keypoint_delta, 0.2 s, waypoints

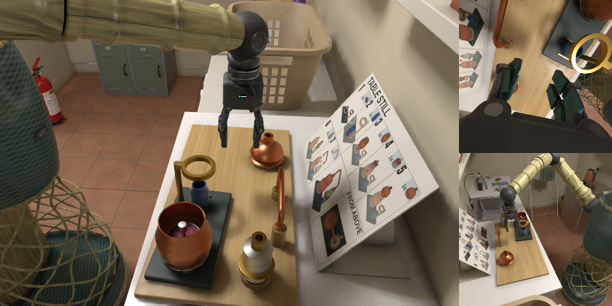R 28 457 632, -1 100 -1, -100 -1 1, 60. Camera 647, 0 63 78, 100 -1 0

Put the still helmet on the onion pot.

R528514545502500501502501501
